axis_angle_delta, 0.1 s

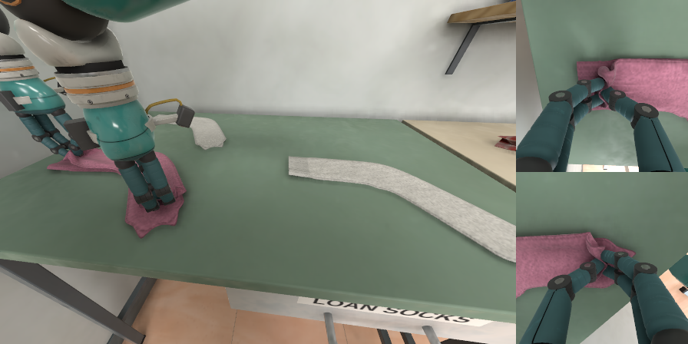R 371 199 167, 3 -1 -100, -75 -66 -2, 0, tips 0 -6 147, 12 6 147, -12 7 148. L 481 488 170, 3 -1 -100, 8 -100 1, 0, tips 0 7 146, 12 -5 148, -12 -4 147. Base. Head 9 36. Camera 195 13 359, 80 12 -58, 15 -99 0

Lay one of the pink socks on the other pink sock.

right position: -0.3 0.1 -0.3; rotation: 0.39 0.92 0.04 1.9; thumb: 0.0 3.2 -2.1; index: 0.0 -2.3 -1.3; middle: 0.0 -2.6 -1.5
left position: -0.3 0.2 -0.3; rotation: 0.40 0.92 0.01 1.7; thumb: 0.0 -2.9 -1.9; index: 0.0 2.6 -1.5; middle: 0.0 2.4 -1.3
base: 0.0 0.0 0.0
